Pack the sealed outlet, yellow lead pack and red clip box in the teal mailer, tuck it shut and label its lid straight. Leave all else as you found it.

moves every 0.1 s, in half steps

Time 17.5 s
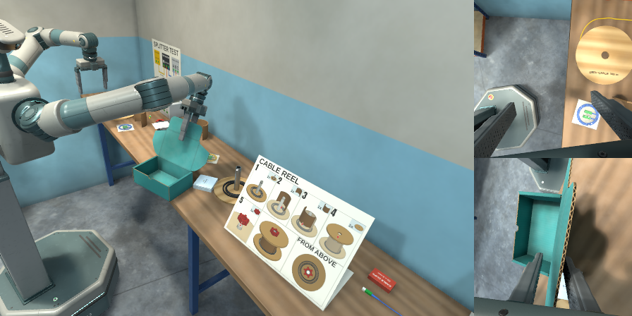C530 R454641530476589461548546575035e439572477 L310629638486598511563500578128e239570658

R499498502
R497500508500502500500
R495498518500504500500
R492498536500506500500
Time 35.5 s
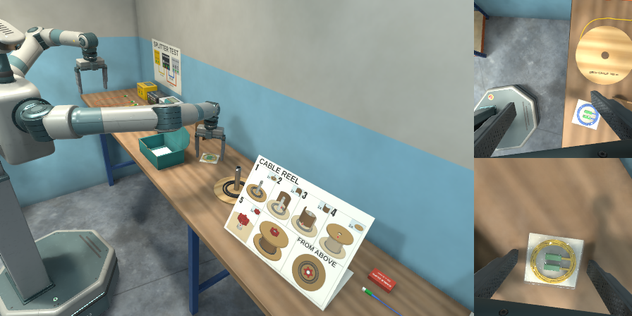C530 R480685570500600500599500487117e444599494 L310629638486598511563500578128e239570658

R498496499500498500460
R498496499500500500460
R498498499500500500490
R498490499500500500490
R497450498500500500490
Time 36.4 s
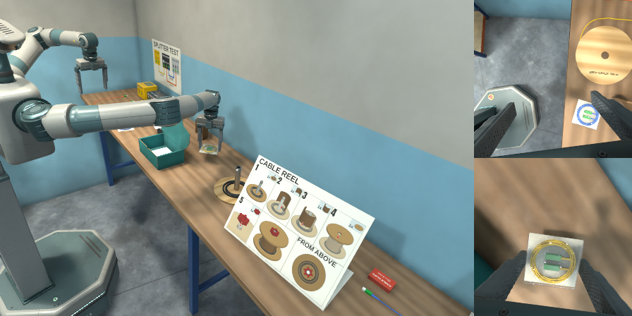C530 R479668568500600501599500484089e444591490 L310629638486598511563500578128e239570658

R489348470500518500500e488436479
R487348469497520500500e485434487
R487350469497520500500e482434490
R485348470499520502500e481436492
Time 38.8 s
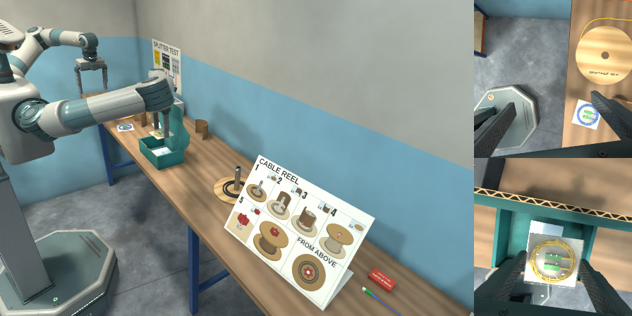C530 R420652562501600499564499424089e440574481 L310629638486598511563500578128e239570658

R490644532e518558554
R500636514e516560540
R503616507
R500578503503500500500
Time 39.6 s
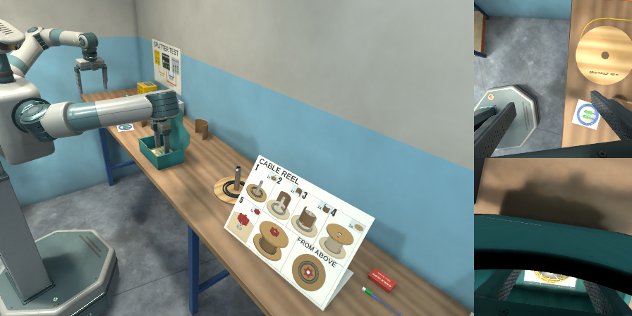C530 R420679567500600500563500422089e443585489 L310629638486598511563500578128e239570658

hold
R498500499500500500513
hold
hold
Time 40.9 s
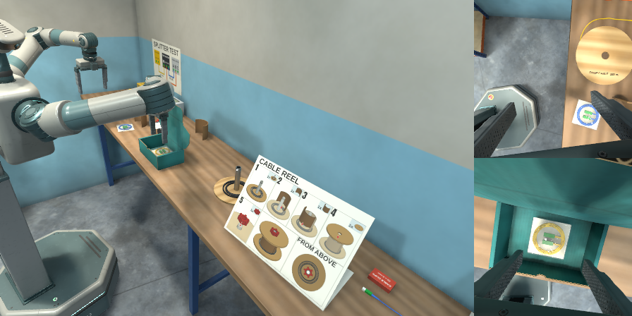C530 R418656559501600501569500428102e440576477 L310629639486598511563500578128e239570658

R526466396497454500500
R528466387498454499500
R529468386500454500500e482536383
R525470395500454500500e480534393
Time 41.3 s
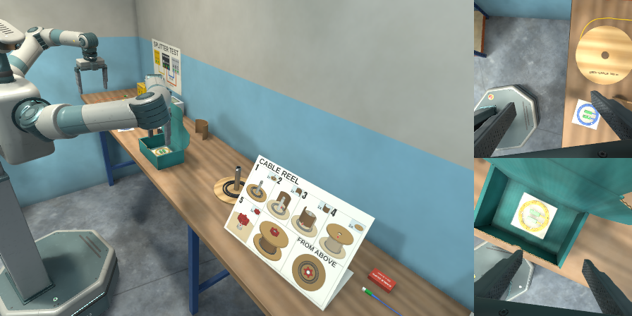C530 R423650543500600501585500447102e439581459 L310629638486598511563500578128e239570658

R522474406498454499500
R520476412498454499500
R522476413497454500500
R523476408497454500500
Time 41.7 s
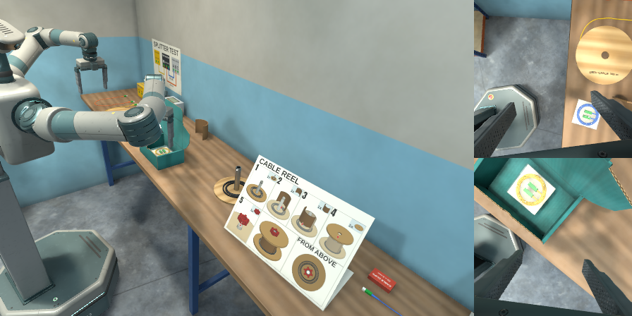C530 R427646528500600501596500470102e436588443 L310629638486598511563500578128e239570658

R518478422498460499500
R510486448498474499500
R503492475
hold
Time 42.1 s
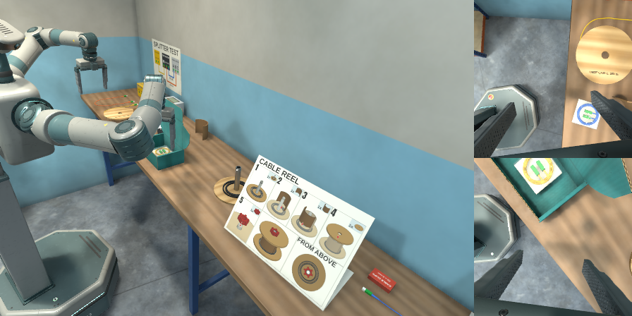C530 R430644518500600501599500488102e433593435 L310629638486598511563500578128e239570658

hold
hold
hold
B500499500
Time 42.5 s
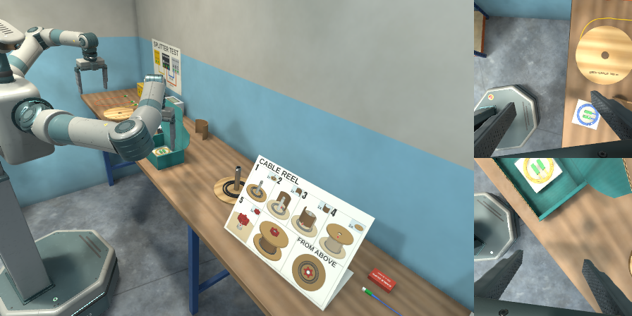C530 R430644518500600500599500488102e433593435 L310629638486598511563500578128e239570658

B499495500
B498489500
B498482499
B497477499
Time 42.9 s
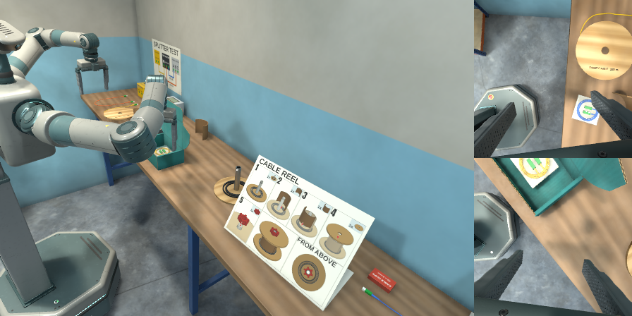C530 R433644514501600500599499488102e436593431 L313629635487599511563500578128e242570655

B496471499
B496466499
B495460498
B494456498
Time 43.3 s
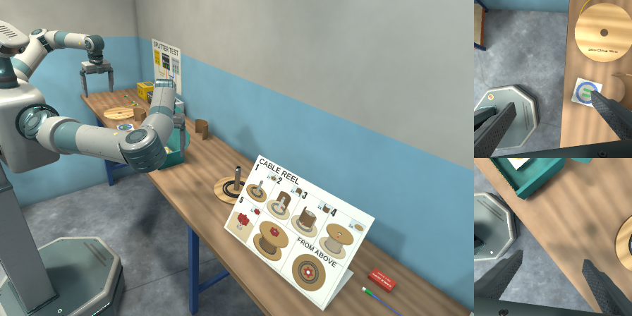C530 R444644502500600500599499487102e445593420 L325629623487599511563500577128e252570645

B493451498
B493447498
R500498497 B493442497
B492439497
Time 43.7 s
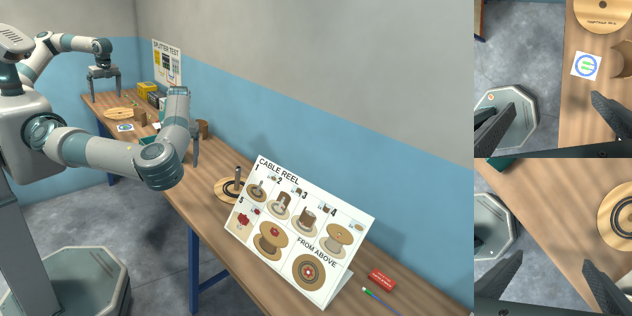C530 R461644484500600500599500486102e460593403 L342629606487599511564500577128e269570629

B492436497
B491433498
B491430497
B491428497
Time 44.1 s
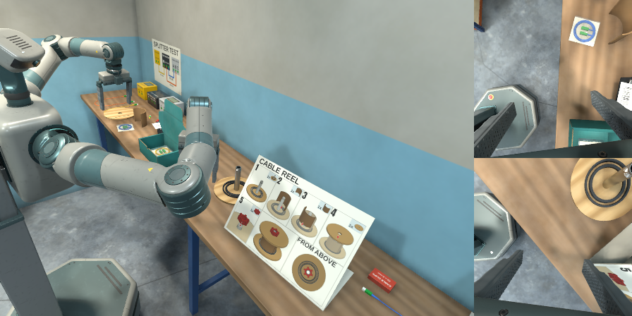C530 R481644461500600500599500486102e479593380 L363629584487598511565500576128e290570608

B491427497
B490426497
B490426497
B490426497
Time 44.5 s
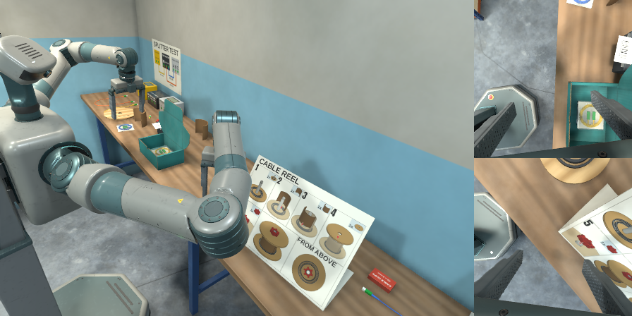C530 R503644435500600500599500485102e500593355 L386629559487598511565500576128e313570584

B490426497
B490427497
B491429497
B491431497
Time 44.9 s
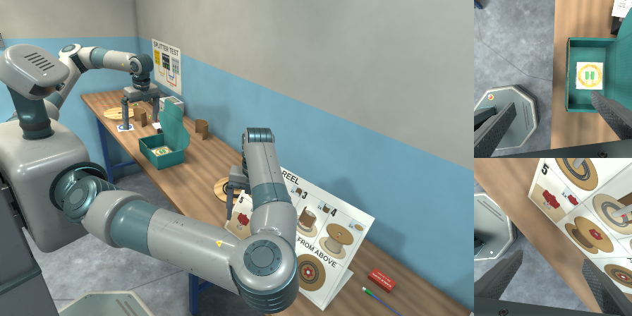C530 R524644410500600500599500484102e520593330 L408629535487598512566500575128e335570561

B491433497
B491436497
B492439497
B493443498
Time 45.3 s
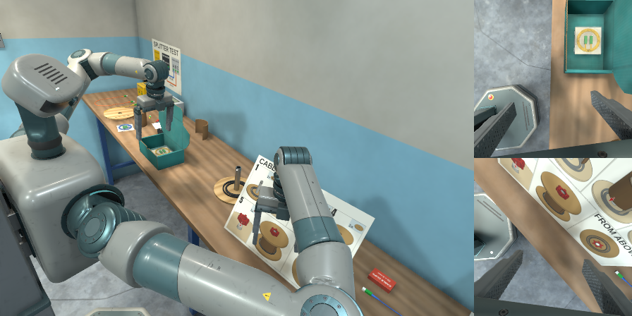C530 R541644388500600500599500483102e538593308 L427629514487598512567500575128e355570540

B493447498
B494451498
B494456498
B495461498
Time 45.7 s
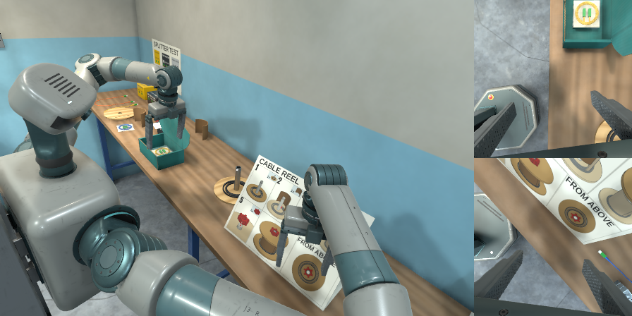C530 R555644372500600500598500483102e552593291 L442629499487598512567500574128e370570524

B496466499
B497471499
B497477499
B497484499
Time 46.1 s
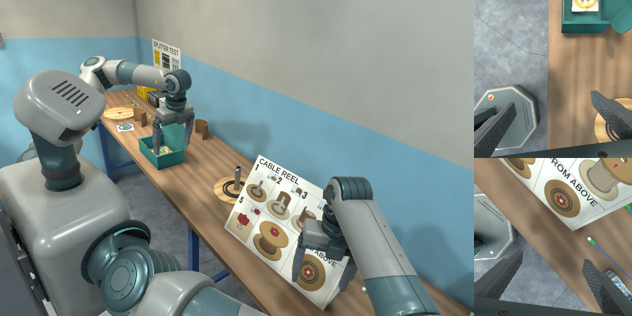C530 R563644363500600500598500482102e560593281 L450629490487598512567500574128e379570515

B498490500
B499495500
hold
hold
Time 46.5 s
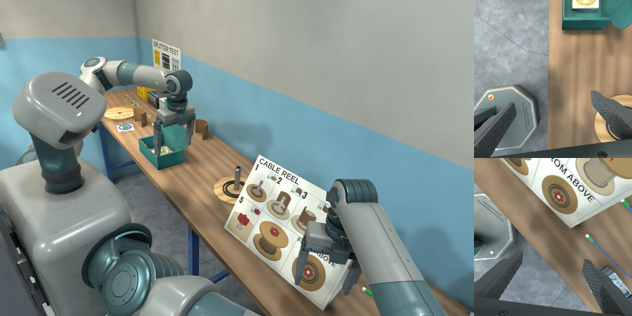C530 R564644361500600500598500482102e562593278 L450629488487598512567500574128e381570512

hold
hold
R540506509503486500471
R583514521504472501500
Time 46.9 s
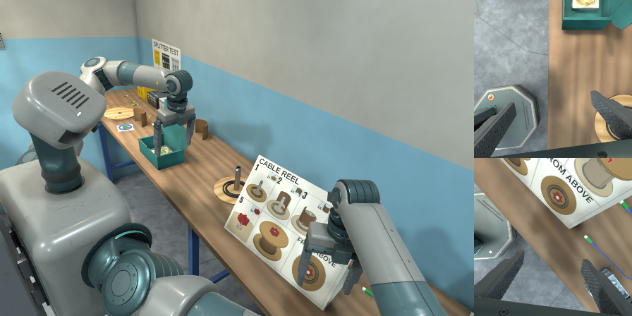C530 R566644362500600501599500486082e562593278 L450629488487598512567500574128e381570512

R617522531506462502500
R631526536506458502500
R634528535507456500500
R636526537508456499500e524482553
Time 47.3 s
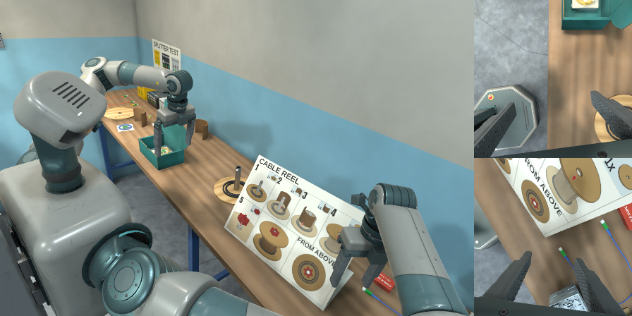C530 R587649368497600503600503508073e565593283 L451629488487598512567500574128e381570512

R634526538508454499500
R633526544508454499500
R629528554508454499500
R623532565508454499500
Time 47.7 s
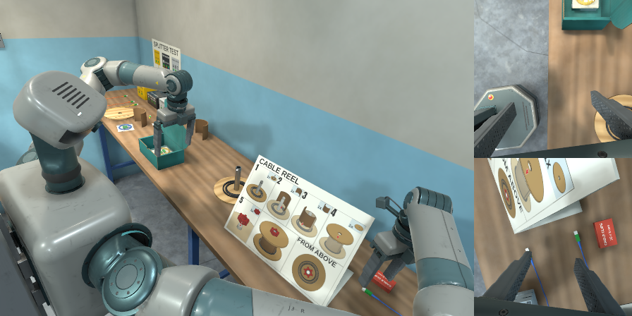C530 R608653375494600507594503533073e569590294 L451629488487598512567500574128e381570512

R616532579508454499500
R606532589508452499500e534502639
R598534601510452497500e531508654
R585532601510456497500e525514659
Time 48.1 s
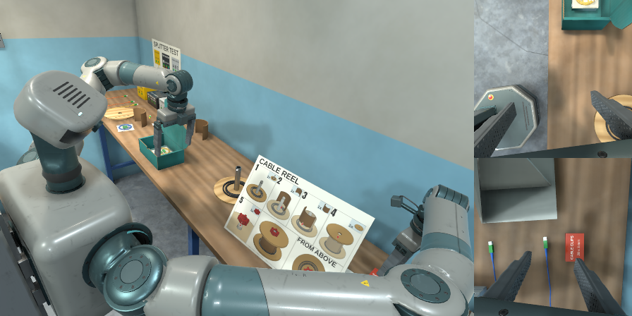C530 R625659389491599509583502556073e574590315 L451629488487598512567500574128e381570512

R558522577507468497500
R531512546
hold
hold
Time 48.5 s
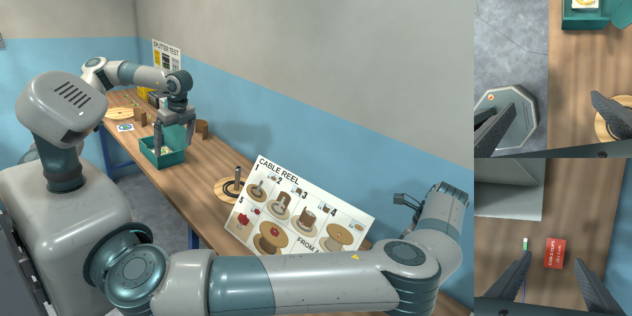C530 R630662397490599510576501565073e576592330 L451629488487598512567500574128e381570512

hold
hold
hold
hold
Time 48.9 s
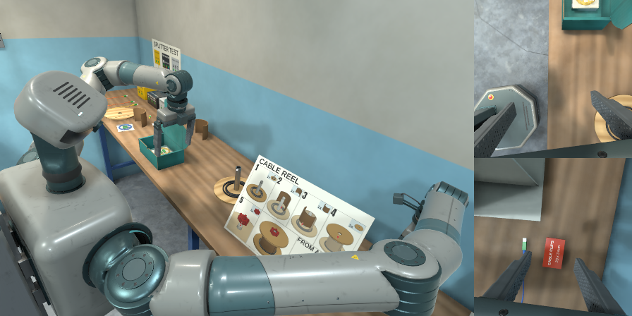C530 R631662397491599510576500565073e576592330 L451629488487598512567500574128e381570512

R499530502
R500566503
R500596503
R500604503e504546515
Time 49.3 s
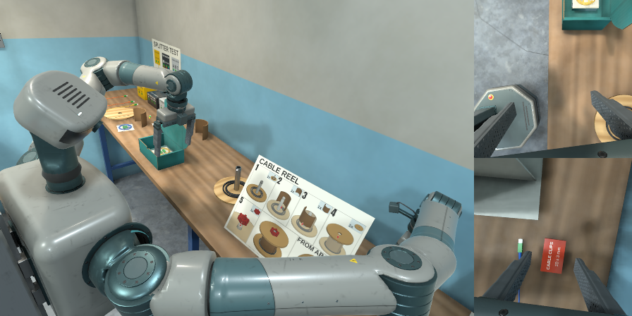C530 R631672398491599510576500565073e576596331 L450629488487598512567500574128e381570512

R499592502
R498572499
R496544499
R496522499
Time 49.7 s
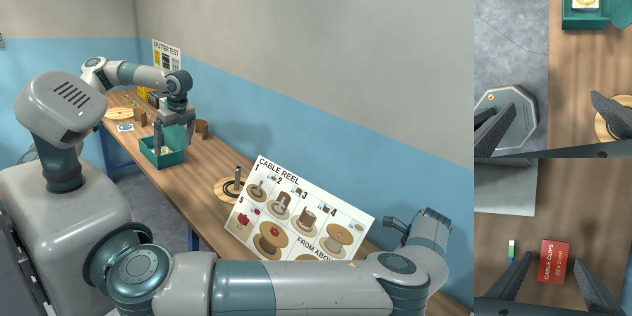C530 R631683398491599510576500565073e577601332 L451629488487598512567500574128e381570512

hold
hold
hold
R498498499
R498498499500498500460
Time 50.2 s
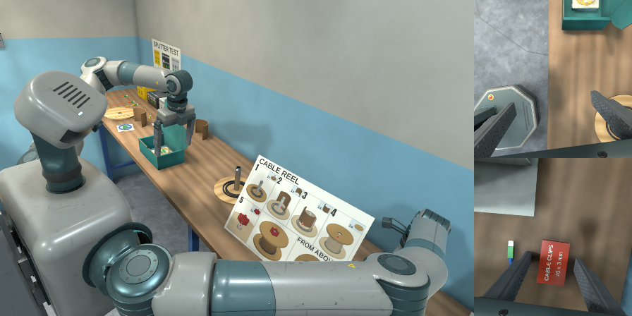C530 R631684398491599510576500565073e577602331 L451629488487598512567500574128e381570512

R498498499500498500460
R497496500500500500460
R496496499501500498460
R496490499501500498490
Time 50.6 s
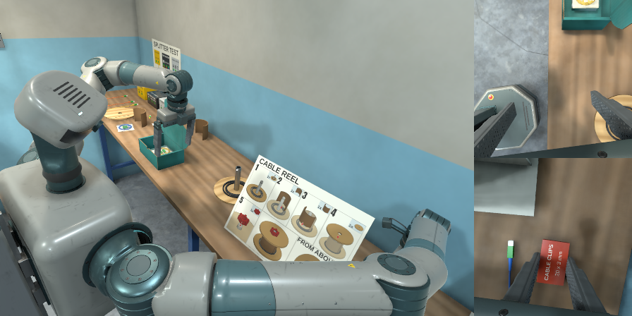C530 R631684398491599511576500565043e577602332 L451629488487598512567500574128e381570512

R492452490500502500490
R487414481500506500490
R473394454500518500500
R457396426500530500500e485450396
